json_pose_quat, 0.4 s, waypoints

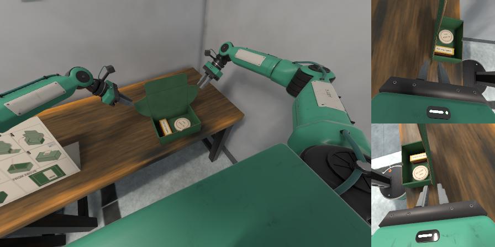R 671 -369 982, 0 66 -75, 100 0 -1, 23. L 668 20 1000, -1 -62 -78, -100 1 1, 24. Base. Head -24 52. Camera 124 -31 1445, 56 -25 -79, -41 -91 0
{"right": {"position": [0.671, -0.369, 0.982], "rotation": [0.252, -0.664, -0.659, -0.247], "gripper": 0.023}, "left": {"position": [0.668, 0.020, 1.000], "rotation": [0.235, 0.666, -0.670, 0.230], "gripper": 0.024}, "base": [0.000, 0.000, 0.000], "head": [-0.417, 0.907]}

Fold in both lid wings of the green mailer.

{"right": {"position": [0.670, -0.349, 0.955], "rotation": [0.253, -0.662, -0.662, -0.246], "gripper": 0.024}, "left": {"position": [0.670, 0.000, 0.973], "rotation": [0.237, 0.664, -0.672, 0.227]}, "base": [0.000, 0.000, 0.001], "head": [-0.415, 0.906]}
